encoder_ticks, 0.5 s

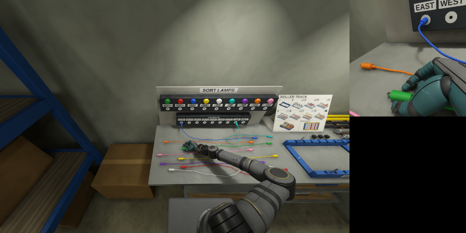R joints 68 90 60 107 -5 8 -33, 504 92 10, -6 81 -59, 100 7 0, 12, tips 14 22 105, 13 56 106, 5 37 62. Torso joints 580. Base. Head 0 42. Camera 23 158 740, 75 0 -66, 0 -100 0
2817,3071,2727,3265,1991,2142,1676,12,14,22,105,13,56,106,5,37,62,580,0,0,2048,2049,2521

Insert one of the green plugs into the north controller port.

2817,3073,2726,3265,1990,2141,1675,0,13,30,105,14,43,105,5,37,62,580,0,0,2048,2049,2521
